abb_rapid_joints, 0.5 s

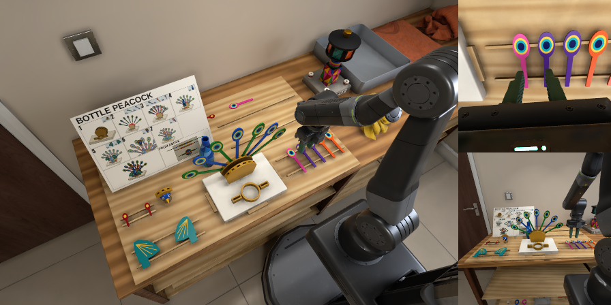R joints -6 26 110 3 46 2, 415 -19 86, -4 3 -100, 3 -100 -3, 32. Torso joints 377. Base. Camera 62 513 944, 46 -27 -85, -48 -88 2
MoveAbsJ [-6.1,26.2,109.6,2.9,46.1,2.4], vmax, fine, tool0;
g_MoveTo 31.8;
Set_torso [376.6];
Set_base [0.0,0.0,0.0];

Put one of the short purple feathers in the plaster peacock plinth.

MoveAbsJ [-3.0,35.5,100.1,1.3,64.5,2.5], vmax, fine, tool0;
Set_base [-0.1,0.1,0.0];
